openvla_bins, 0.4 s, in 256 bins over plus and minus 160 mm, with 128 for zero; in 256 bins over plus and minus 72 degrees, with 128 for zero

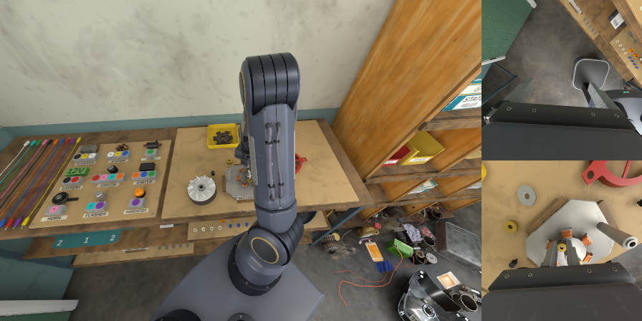R 34 36 798, 0 61 79, 88 38 -29, 17. L -564 342 256, 0 61 79, 73 -54 42, 110. Base. Head -43 52. Camera 739, 0 -61 -79

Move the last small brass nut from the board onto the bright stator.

128 127 127 128 131 132 73 128 128 128 128 128 128 255 128 128 128 128 128
